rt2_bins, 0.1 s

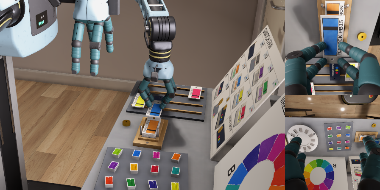R 365 -348 320, 0 0 -100, 0 100 0, 112, tips 19 -66 131, 19 66 131, -19 66 131, -19 -66 131. L 473 -68 87, -1 1 -100, -100 3 1, 21, tips 19 18 130, 19 -19 130, -19 -19 131, -19 18 131. Base. Camera 579 -1092 611, -13 89 -44, 99 16 3

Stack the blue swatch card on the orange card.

0 128 128 128 128 128 128 0 128 128 128 128 128 128 128 128 128 128 128 128 127 125 125 128 128 128 239 128 128 128 128 128 128 128 128 128 128 128 128 128 128 128
